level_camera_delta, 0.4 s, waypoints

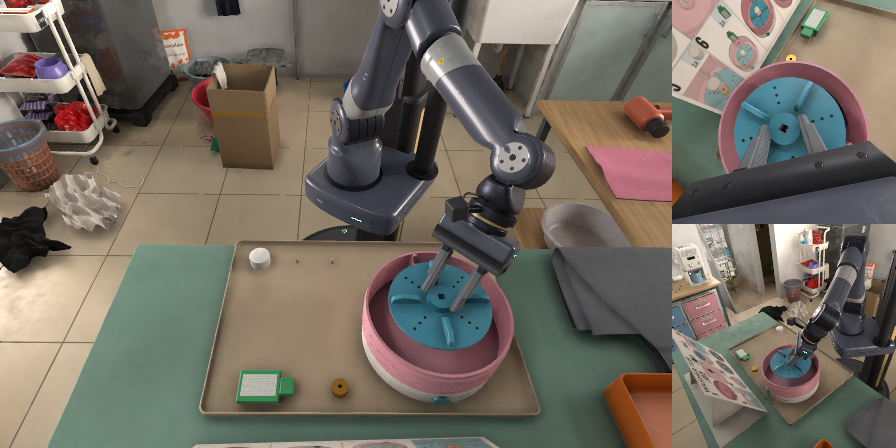R 176 519 361, -39 83 -40, -71 1 70, 41. Base. Camera 652, 2 71 70, 100 -2 0

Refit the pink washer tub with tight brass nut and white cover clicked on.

R499524498499502500490 B500500500
